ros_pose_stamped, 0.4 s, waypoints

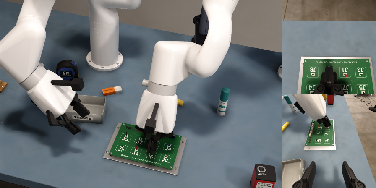R 457 -350 101, 13 69 -71, 98 -18 0, 60. L 480 -142 51, 44 -8 -89, -18 -98 0, 2. Camera 1351 -144 996, -75 -3 -66, -8 100 4
right_pose: {position: {x: 0.4569, y: -0.3495, z: 0.1010}, orientation: {x: -0.709, y: -0.593, z: -0.293, w: 0.244}}
right_gripper: {position: 0.0601}
left_pose: {position: {x: 0.4803, y: -0.1422, z: 0.0512}, orientation: {x: 0.969, y: -0.088, z: 0.228, w: 0.022}}
left_gripper: {position: 0.0015}

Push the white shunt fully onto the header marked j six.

right_pose: {position: {x: 0.4575, y: -0.3495, z: 0.1008}, orientation: {x: -0.709, y: -0.592, z: -0.294, w: 0.247}}
left_pose: {position: {x: 0.4803, y: -0.1421, z: 0.0512}, orientation: {x: 0.969, y: -0.087, z: 0.230, w: 0.023}}
left_gripper: {position: 0.0120}
